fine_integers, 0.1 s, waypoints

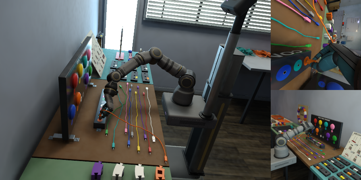R 562 295 67, 57 25 -78, -49 87 -8, 0, tips 12 32 103, 13 50 105, 5 38 53. Base. Camera 474 1201 734, -7 -88 -48, -99 2 12
56196,29499,6693,-6664,23860,1232,0,1207,3184,10342,1315,4955,10528,514,3763,5319,0,0,0

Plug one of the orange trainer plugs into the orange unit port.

56376,29215,5772,-6661,23911,1217,0,1756,6087,8719,2026,1794,8615,510,3770,5394,76,10,9
